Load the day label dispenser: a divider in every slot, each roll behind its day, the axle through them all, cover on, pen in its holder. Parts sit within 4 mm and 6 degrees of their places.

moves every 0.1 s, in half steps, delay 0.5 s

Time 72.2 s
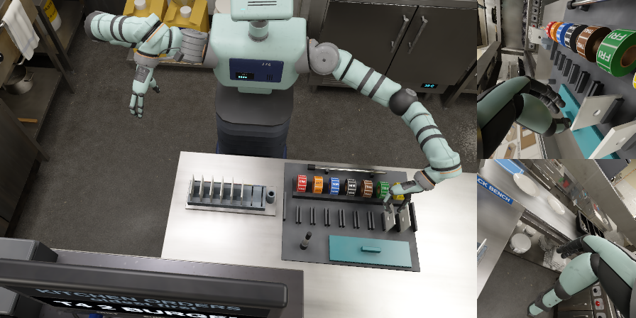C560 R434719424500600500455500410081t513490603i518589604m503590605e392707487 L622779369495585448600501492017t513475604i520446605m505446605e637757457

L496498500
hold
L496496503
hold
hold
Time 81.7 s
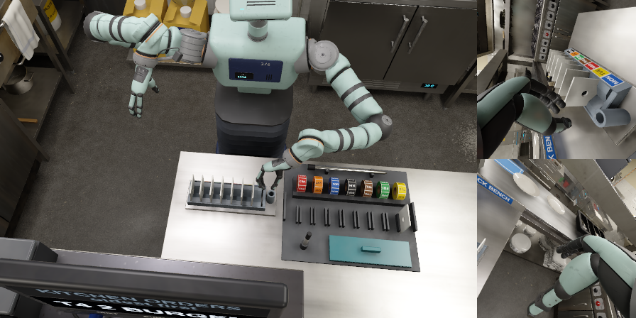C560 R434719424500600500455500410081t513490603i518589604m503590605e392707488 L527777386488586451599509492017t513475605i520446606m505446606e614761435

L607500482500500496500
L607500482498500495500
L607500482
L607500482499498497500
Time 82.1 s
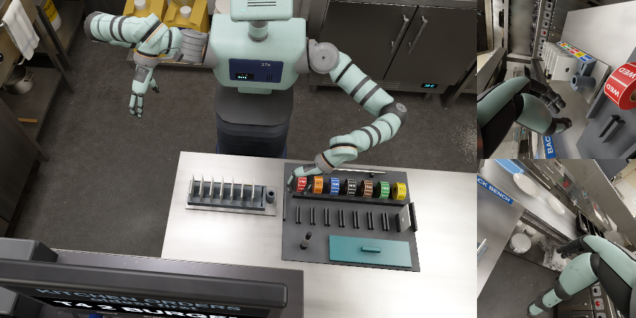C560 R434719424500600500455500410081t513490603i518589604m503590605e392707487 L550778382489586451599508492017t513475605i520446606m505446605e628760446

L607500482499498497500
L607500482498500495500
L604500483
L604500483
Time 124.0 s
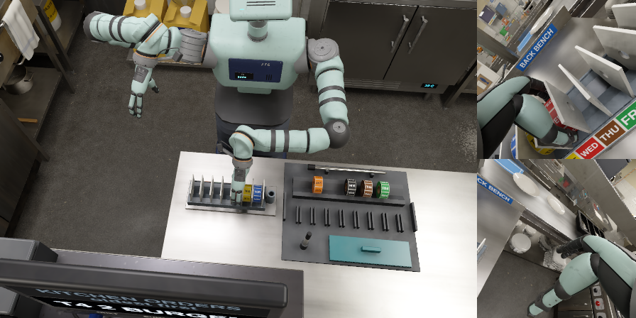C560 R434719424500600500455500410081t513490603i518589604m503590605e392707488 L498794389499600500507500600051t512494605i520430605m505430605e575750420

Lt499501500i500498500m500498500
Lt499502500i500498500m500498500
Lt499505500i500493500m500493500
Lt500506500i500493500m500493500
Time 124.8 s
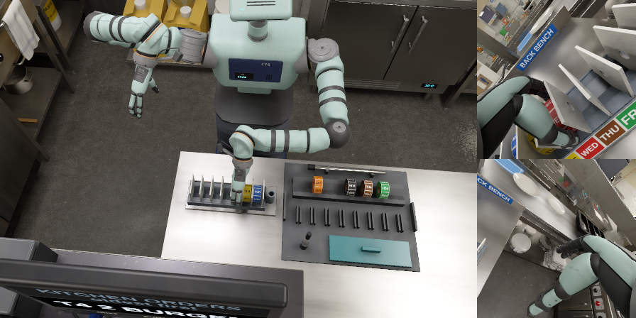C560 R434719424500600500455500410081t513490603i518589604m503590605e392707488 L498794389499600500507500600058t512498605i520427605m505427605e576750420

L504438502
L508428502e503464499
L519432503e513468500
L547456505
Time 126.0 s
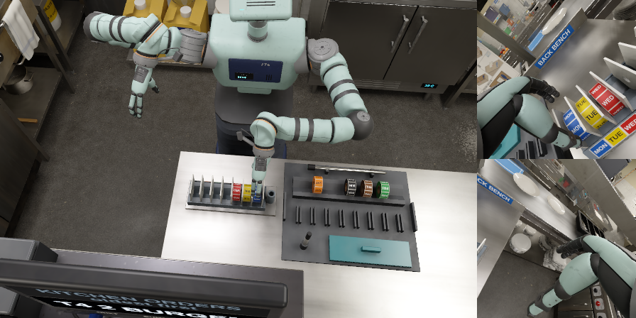C560 R434719424500600500455500410081t513490603i518589604m503590605e392707487 L514778390499600500507500600068t513501605i520421605m505421605e591741422

L605500506
L605498506
L604498505
L604498505
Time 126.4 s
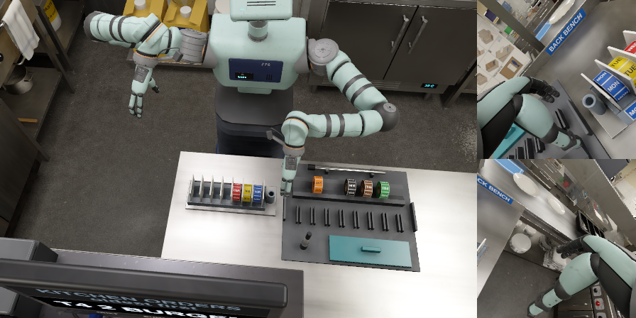C560 R434719424500600500455500410081t513490603i518589604m503590605e392707488 L537778391499600500507500600068t513501605i520421605m505421605e612742431

L604498505501502498500
L604498505
L604498505
L603504507
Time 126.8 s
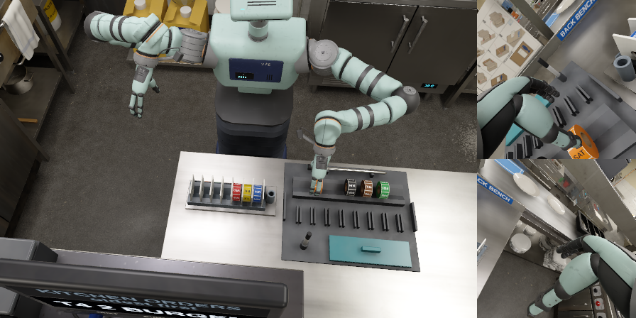C560 R434719424500600500455500410081t513490603i518589604m503590605e392707488 L563779393499600500507500600068t513501605i520421605m505421605e630741447

L598510507
L581520505
L560524502
L532516503
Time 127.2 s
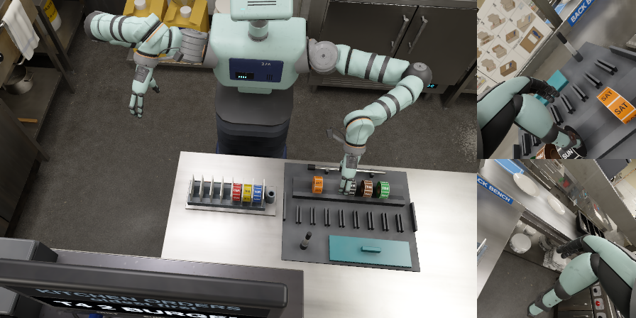C560 R434719424500600500455500410081t513490603i518589604m503590605e392707487 L586779394500600500508500600068t513501605i520421605m505421605e642735466

hold
hold
hold
L499496502
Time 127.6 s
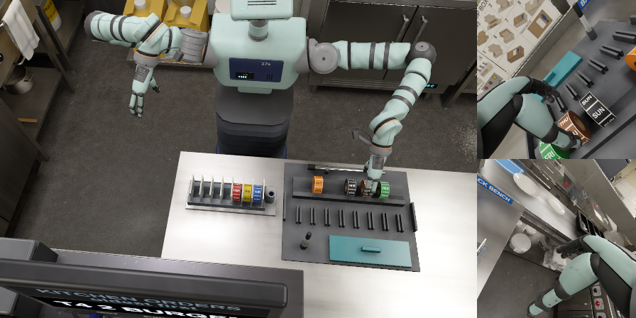C560 R434719424500600500455500410081t513490603i518589604m503590605e392707487 L606783395500600500508500600068t513501605i520421605m505421605e645727481

L499500502
L499520502
L499540502t500498500i500503500m500502500
L499546502t500497500i500502500
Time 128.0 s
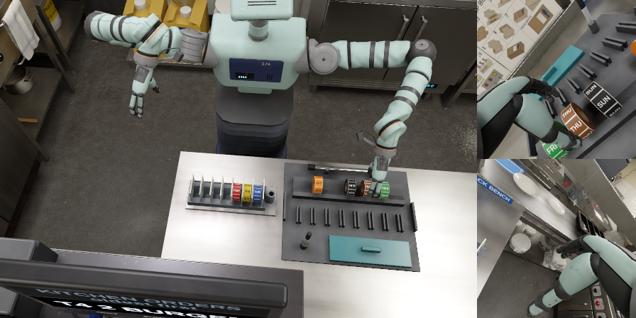C560 R434719424500600500455500410081t513490603i518589604m503590605e392707487 L608784395500600500508500600068t513501605i520421605m505421605e645726482

L500544504t500490501i500505501m500505500
L500526504t500498500i500501500m500501500
Lt500493500i500505500m500504500
Lt500503500i500499500m500499500
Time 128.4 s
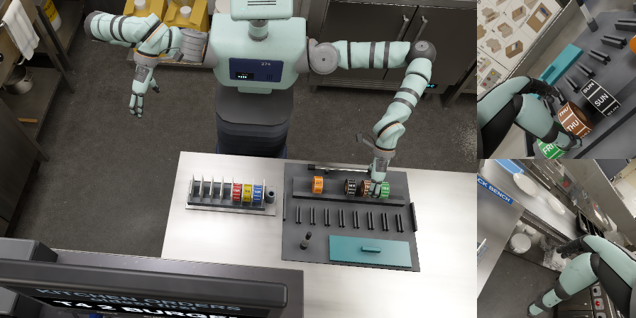C560 R434719424500600500455500410081t513490603i518589604m503590605e392707487 L608788395500600500508500600067t513501605i520421605m505421605e645727482

Lt500501500i500501500m500502500
L499496502t500503500i500499500m500505500
Lt500503500i500498500
Li500499500m500500499
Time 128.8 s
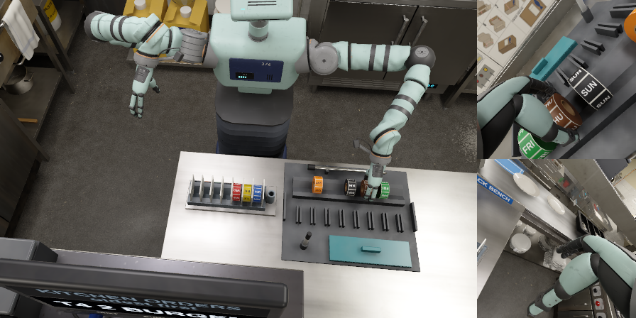C560 R434719424500600500455500410081t513490603i518589604m503590605e392707487 L608795395500600501508499600058t513495605i520424606m505424605e645730480

Lt500493500i500504500m500502499
Lt501484499i499508500m500505499
Lt501479498i499510500m500509499
Lt501483499m500509499
Lt500481498i500512499m500513498
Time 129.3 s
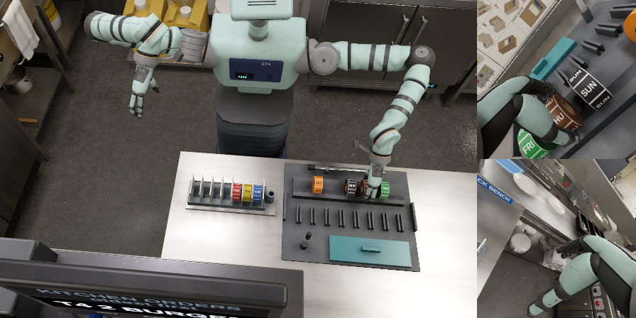C560 R434719424500600500455500410081t513490603i518589604m503590605e392707487 L608795395500600500508500600058t513497605i520424606m505428606e645730480

hold
hold
Li499510499
hold
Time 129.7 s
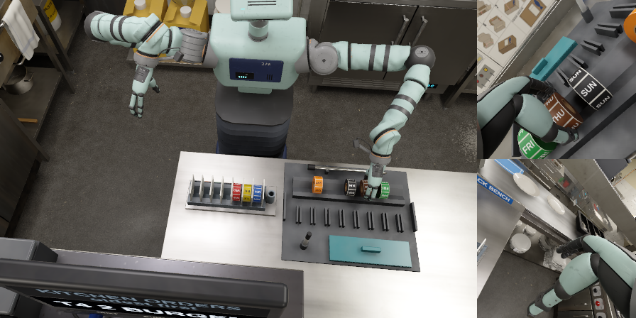C560 R434719424500600500455500410081t513490603i518589604m503590605e392707487 L608795395500600500508500600053t513493605i520427606m505428605e645730480

hold
hold
hold
L497496501
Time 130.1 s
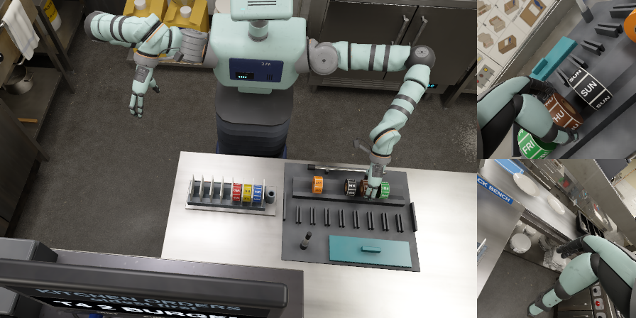C560 R434719424500600500455500410081t513490603i518589604m503590605e392707487 L608795395500600500508500600052t513493605i520429605m506430605e645730480

hold
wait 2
L500464504
L498432504t502479497m499511498
L492410502
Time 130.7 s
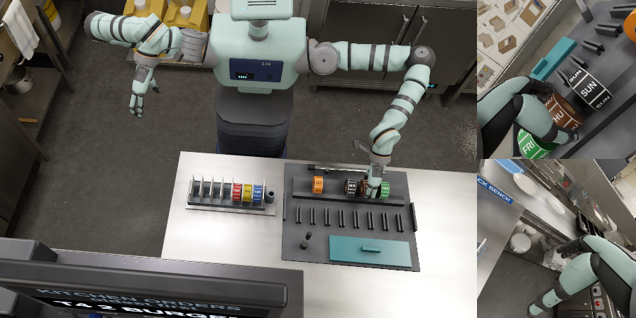C560 R434719424500600500455500410081t513490603i518589604m503590605e392707487 L608795395500600500508500600052t513493605i520429605m506430605e645730480

L481404501499500502500
L453428500500500504500
L423460500
L403482499500500504500
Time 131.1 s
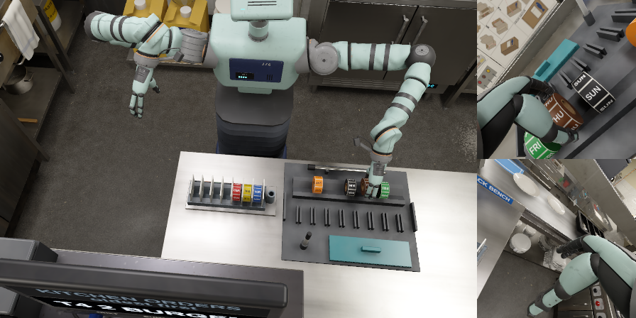C560 R434719424500600500455500410081t513490603i518589604m503590605e392707487 L608793395500600500508500600052t513493605i520429605m506430605e645729481

L394494496501500507500
L390500498501500507500
L389498500501500507500
L389496500501500507500
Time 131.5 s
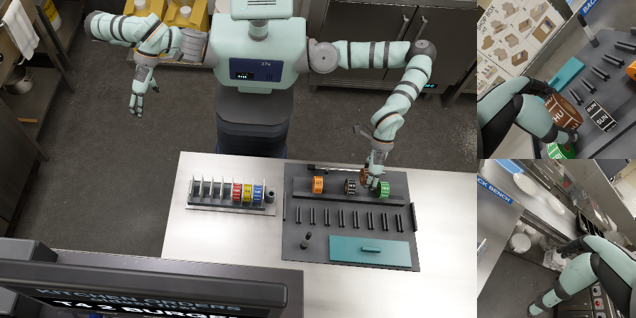C560 R434719424500600500455500410081t513490603i518589604m503590605e392707487 L601774395498600500508500600052t513493605i520429605m505430605e644726481

L391498501501500507500t500480498m500511498
L392500499499500506500
L392498499498500508500
L392498499500500509500
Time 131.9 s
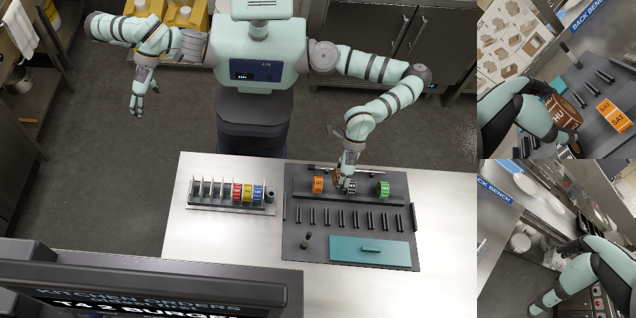C560 R434719424500600500455500410081t513490603i518589604m503590605e392707487 L577773393494600501507500600052t513493605i520429605m505430605e641735465

L392498499501500507500
L392498499501500507500
L392498499500500509500
L394498500500500509500
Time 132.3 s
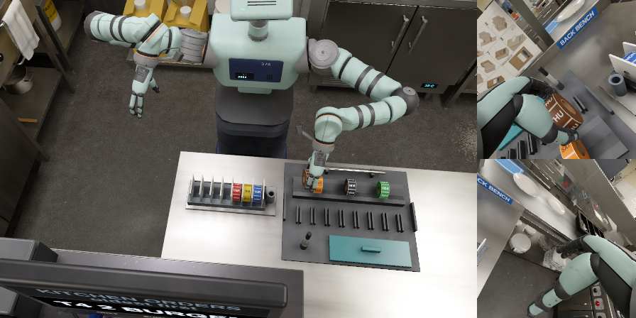C560 R434719424500600500455500410081t513490603i518589604m503590605e392707487 L553774392489599501507500600052t513493605i520429605m505430605e630741446

L394500500501500507500
L394498500499500506500
L396498499498500508500
L411498498500500509500
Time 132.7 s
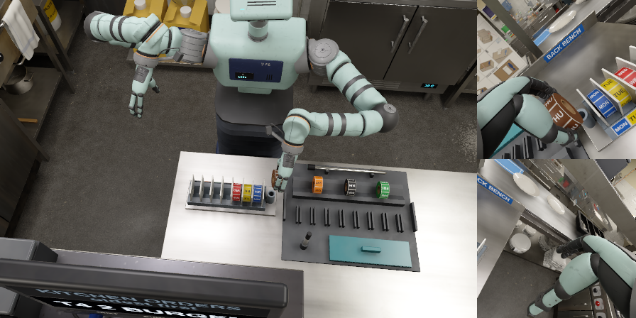C560 R434719424500600500455500410081t513490603i518589604m503590605e392707487 L528774391484599502507499600052t513494605i520429605m505430605e612743431

L430498499
L463498501
hold
hold
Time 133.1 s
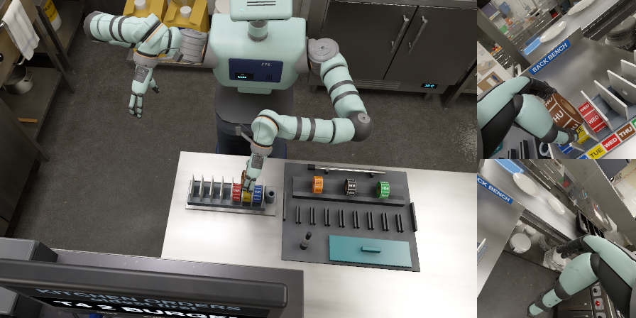C560 R434719424500600500455500410081t513490603i518589604m503590605e392707488 L504774391480598502507499600052t513494605i520429605m505430605e591743422

hold
L504496502499500502500
hold
L504500502499504502500
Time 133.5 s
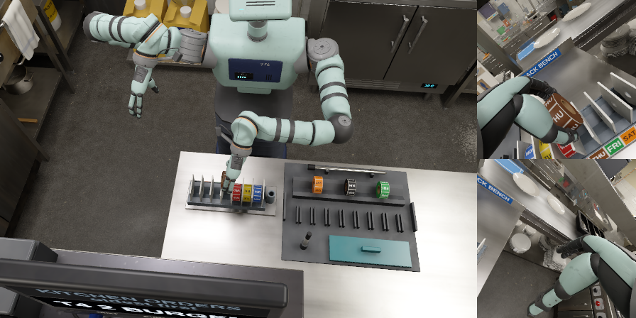C560 R434719424500600500455500410081t513490603i518589604m503590605e392706488 L490774390477597502507500600052t513494605i520429605m505430605e577743420

L506506501497512505500
L506508501497514505500
L506508501
L505506503
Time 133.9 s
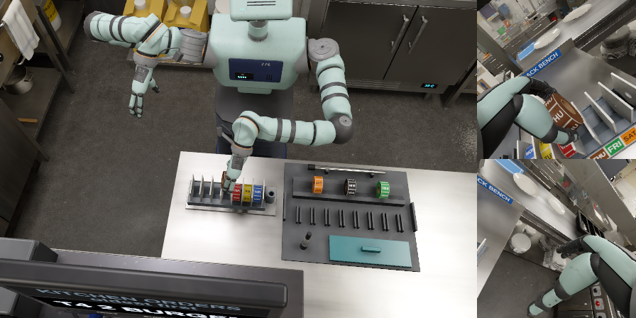C560 R434719424500600500455500410081t513490603i518589604m503590605e392707488 L491774390476597502507500600052t513494605i520429605m505430605e577743420

L505504503499500502500
L505502503
L508500502
L506502501499500493500
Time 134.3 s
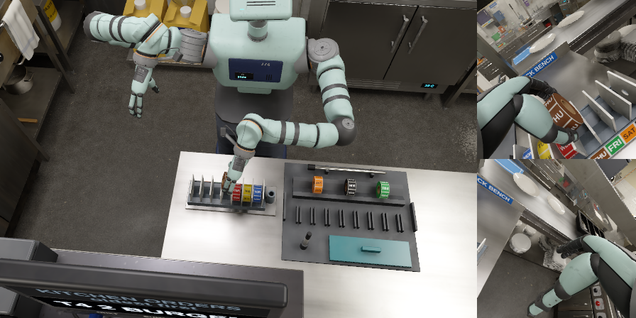C560 R434719424500600500455500410081t513490603i518589604m503590605e392707488 L491776390474597502513502599052t513494605i520429605m505430605e580747421

L499504502499500484500
L490508502497500476500
L486512504498500470500
L488516505498500474500
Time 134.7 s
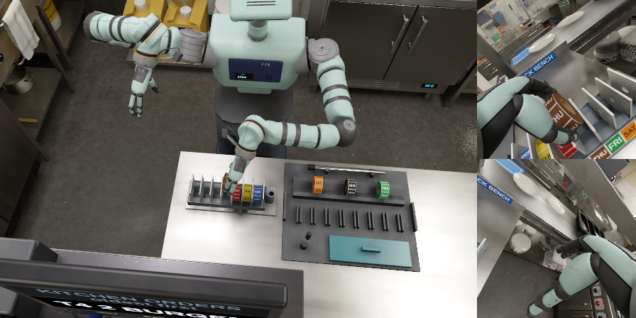C560 R434719424500600500455500410081t513490603i518589604m503590605e392707488 L492778390473596502514502599052t513494605i520429605m505430605e581748421

L494520503499500486500
L501530503498500495500
L504544502
L504546502
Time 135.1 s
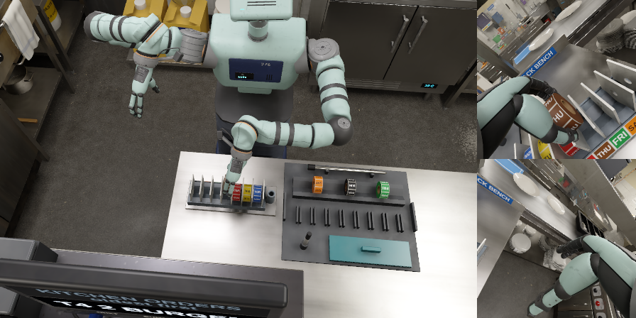C560 R434719424500600500455500410081t513490603i518589604m503590605e392707488 L491780390487599501514501599052t513494605i520429605m505430605e577746420

L501536503
L501522503
L501506503
hold
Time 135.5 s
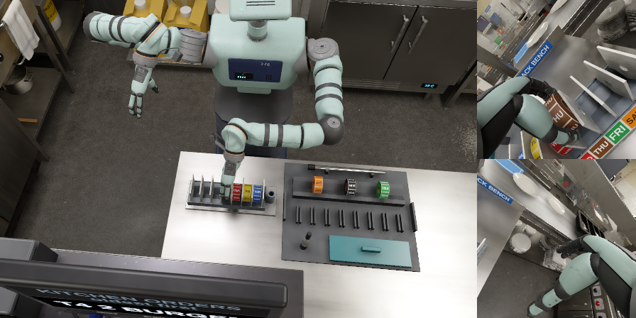C560 R434719424500600500455500410081t513490603i518589604m503590605e392706487 L490787390498600500514500599052t513494605i520429605m505430605e570745420

hold
hold
hold
L504498502
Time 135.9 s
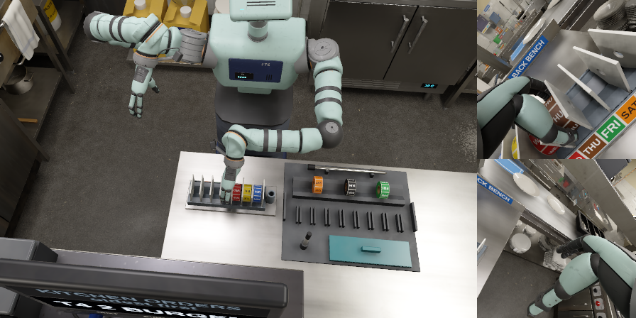C560 R434719424500600500455500410081t513490603i518589604m503590605e392707488 L490794390498600500514500599052t513494605i520429605m505430605e570751420

hold
L504496502
hold
hold
hold
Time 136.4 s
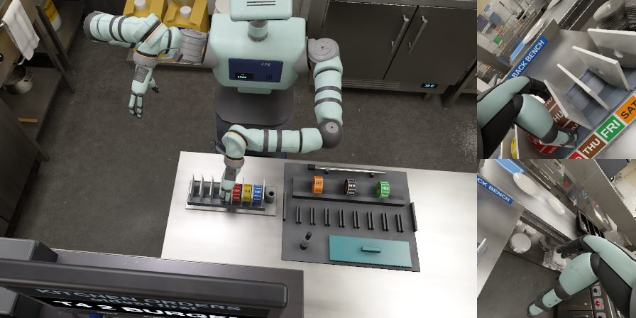C560 R434719424500600500455500410081t513490603i518589604m503590605e392706488 L490794390497600500514500599052t513494605i520429605m505430605e570751420

Lt500490500i500505500m500506499
Lt500501500i500501500m500501500
Li500499500m500499500
Lt500501500i500498500m500498500
Lt500501500i500497500m500497500
Lt500502500i500497500m500497500
Lt500505500i500494500m500493500
Lt500504500
hold
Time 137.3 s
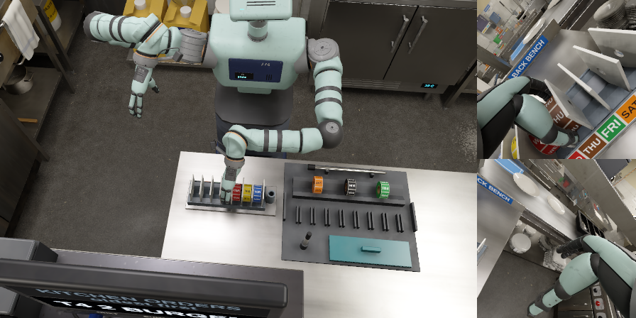C560 R434719424500600500455500410081t513490603i518589604m503590605e392706488 L490794390497600500514500599055t513496605i520428605m505429605e570751420

hold
L504480502
L503450504
L505432503
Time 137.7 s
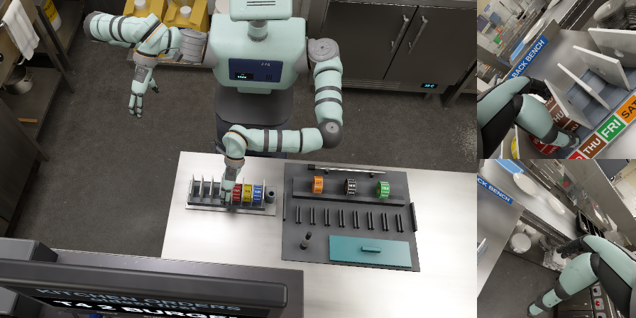C560 R434719424500600500455500410081t513490603i518589604m503590605e392706488 L490794390497600500514500599064t512500605i520423605m505423605e570751420

L512428502
L533442502
L563470504500498500500
L588490504
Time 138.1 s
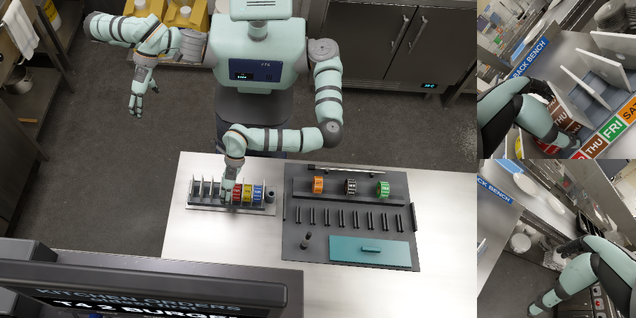C560 R434719424500600500455500410081t513490603i518589604m503590605e392707487 L491791390497600500514500599068t512501605i520421605m505421605e570750420

L600496503e589508511
L605498503501498498500e594510518
L606498504e597508526
L605498503501498498500
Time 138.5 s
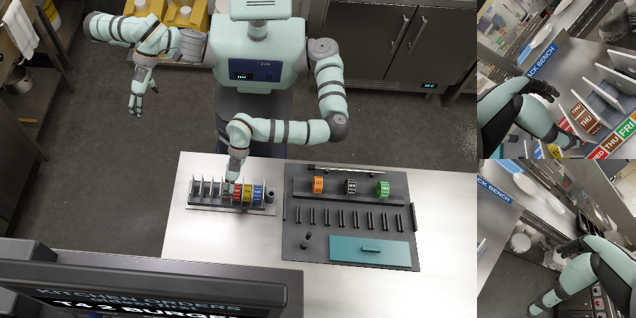C560 R434719424500600500455500410081t513490603i518589604m503590605e392706488 L495779390497600500514501599068t512501605i520421605m505421605e573741420

L605500503
L605500503501498498500
L605498503
L605498503501498498500
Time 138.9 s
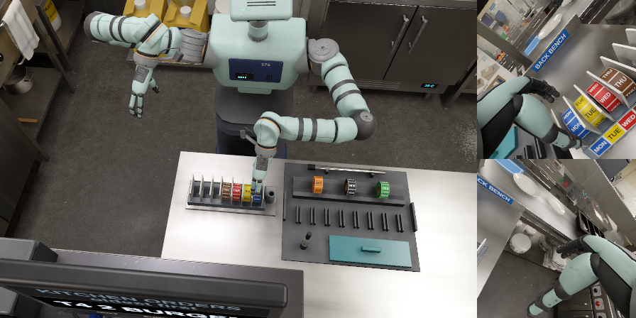C560 R434719424500600500455500410081t513490603i518589604m503590605e392707487 L517778391497600500513501599068t512501605i520421605m505421605e593742423

L605498503
L605498503501498498500
L602498504
L602498504501498498500
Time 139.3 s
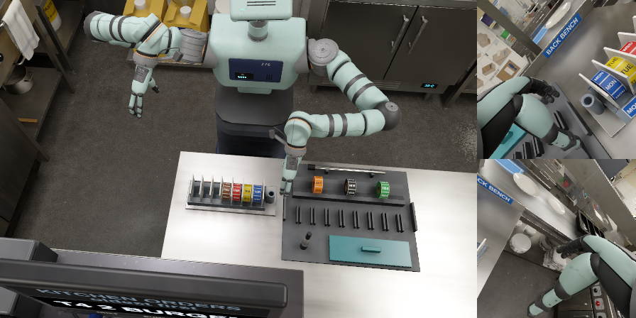C560 R434719424500600500455500410081t513490603i518589604m503590605e392707488 L540778391497600500512501599068t512501605i520421605m505421605e614742432

L603498502
L603498502499498497500
L602498504
L602498504500498500500
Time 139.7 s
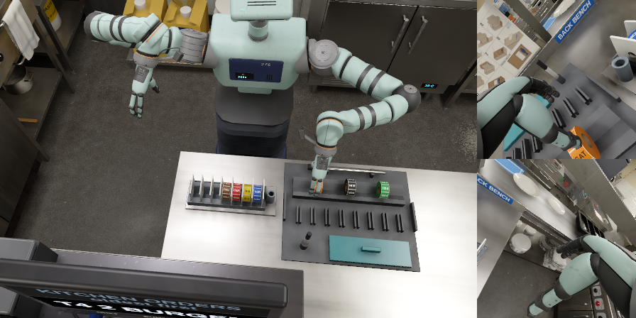C560 R434719424500600500455500410081t513490603i518589604m503590605e392707488 L563779392498600500511500599068t512501605i520421605m505421605e631741448

L603496502500496500500
L602500504
L600508503501498498500
L589516502
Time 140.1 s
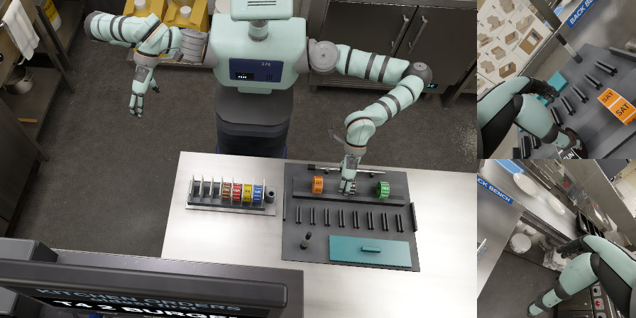C560 R434719424500600500455500410081t513490603i518589604m503590605e392707487 L586779393499600500510500600068t512501605i520421605m505421605e642735466

L571524503
L546520504
L519508503
hold
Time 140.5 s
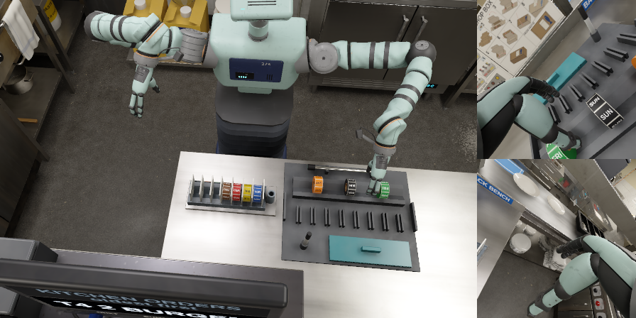C560 R434719424500600500455500410081t513490603i518589604m503590605e392707487 L606779393499600500508500600068t512501605i520421605m505421605e645726481

hold
hold
hold
hold
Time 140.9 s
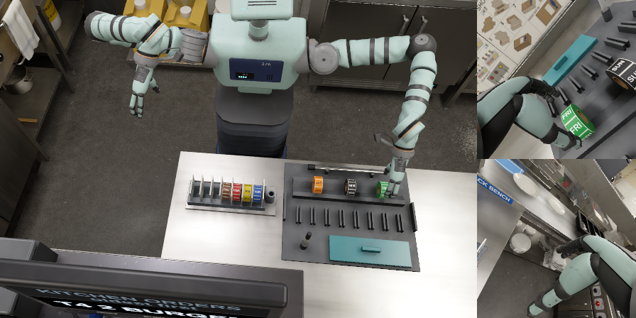C560 R434719424500600500455500410081t513490603i518589604m503590605e392707487 L622784394499600500508500600068t512501605i520421605m505421605e644723486

L496496503
hold
L497498501
hold
hold
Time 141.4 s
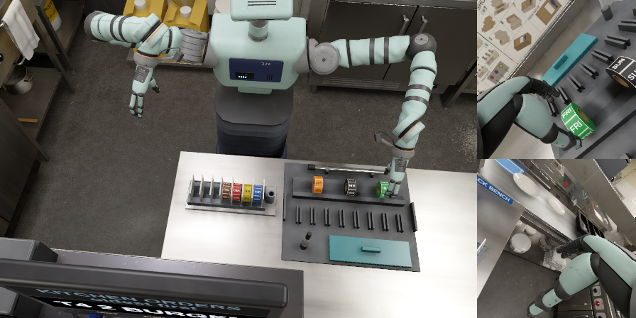C560 R434719424500600500455500410081t513490603i518589604m503590605e392707487 L622784394500600500507500600068t512501605i520421605m505421605e644723486

L498518504
L498540504t500498500i500503500m500503500
L501548503t500497500i500502500m500502500
L501544503t500490501i500505501m500505500
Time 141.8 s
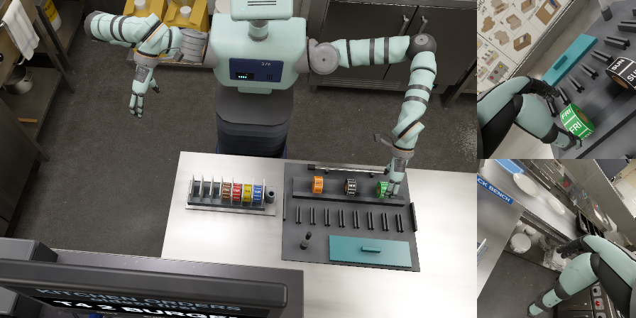C560 R434719424500600500455500410081t513490603i518589604m503590605e392707487 L622784394500600500507500600068t512501605i520421605m505421605e644723486

L499526502t500499500i500501500m500501500
Lt500501500
hold
Lt500500499i500502500m500503500
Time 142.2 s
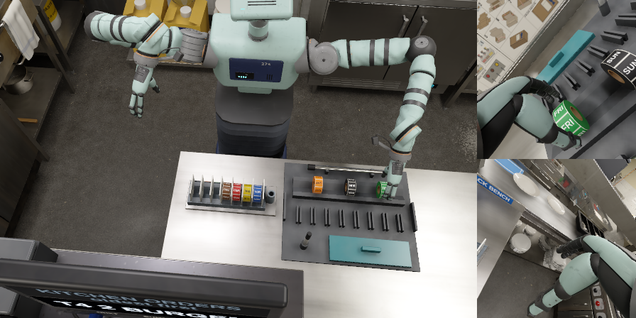C560 R434719424500600500455500410081t513490603i518589604m503590605e392707487 L622790394500600500507500600065t513500605i520422605m505422605e645724485

Lt500497500i500505500m500505500
Lt500496500i500505500m500505500
Lt500495500i500505500m500505500
Lt500499500i500501500m500501500
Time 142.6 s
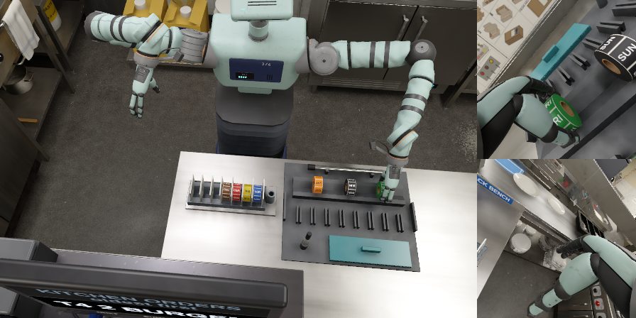C560 R434719424500600500455500410081t513490603i518589604m503590605e392707487 L622796394499600500507500600061t512497605i520424605m505424605e645727483

Lt501492500i500503500m500503500
Lt501483499i499507500m500507499
Lt501478498i499510499m500510498
Lt501480498
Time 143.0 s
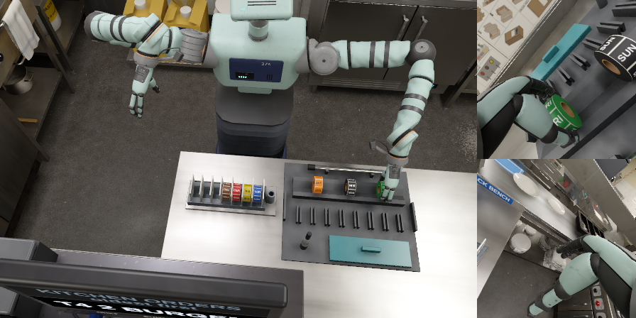C560 R434719424500600500455500410081t513490603i518589604m503590605e392707487 L622795394500600500507500600055t513495605i520428605m505428605e645727483

Lt501479497i499512499m500512498
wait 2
L501466503
L499432502
L492410502
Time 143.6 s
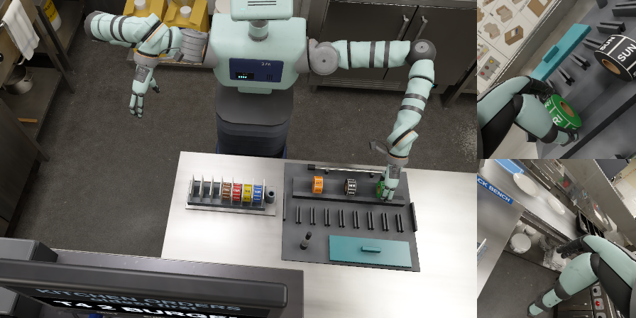C560 R434719424500600500455500410081t513490603i518589604m503590605e392707487 L622796394500600500507500600052t513493605i520429605m505429605e645727483

L483404502
L454426501499500502500
L425456501500500504500
L405480500502500505500
L395494501502500505500
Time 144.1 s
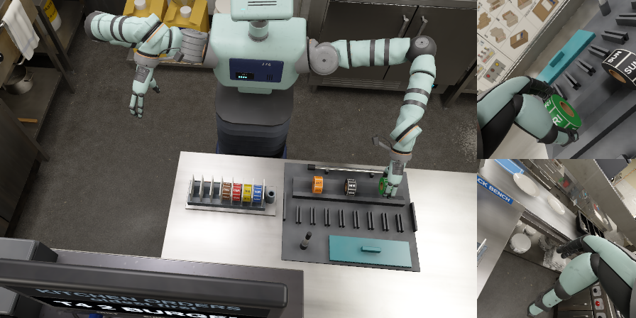C560 R434719424500600500455500410081t513490603i518589604m503590605e392707487 L622786394500600500507500600052t513493604i520429605m505429605e645724485

L391498501499500506500
L391498501499500506500e486538429
L391498501502500505500
L391498501502500505500
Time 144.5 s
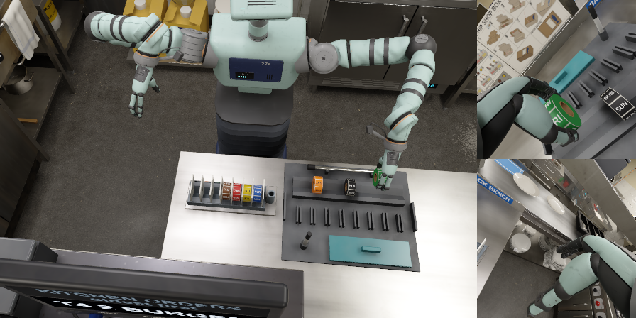C560 R434719424500600500455500410081t513490603i518589604m503590605e392707487 L612773394498600500507500600052t513493604i520429605m505429605e644723484

L391498501499500506500
L393498502498500508500
L393498502501500507500
L393498502501502507500
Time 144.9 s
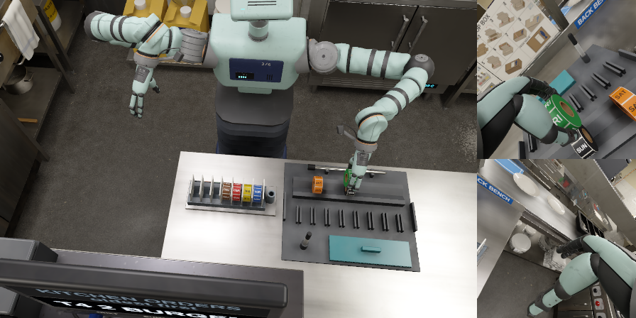C560 R434719424500600500455500410081t513490603i518589604m503590605e392707487 L586773393494600501507500600052t513493604i520429605m505429605e643731471

L393498502499502506500
L393498502499500506500
L393498502501500507500
L394498500t500479497i500511499
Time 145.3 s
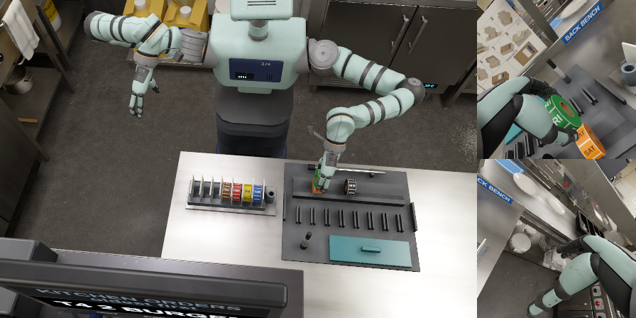C560 R434719424500600500455500410081t513490603i518589604m503590605e392706487 L564773392490600501507500600052t513493604i520429605m505429605e635739453

L394496500499500506500
L394496503499500506500
L394498503501500507500
L395498501501500507500
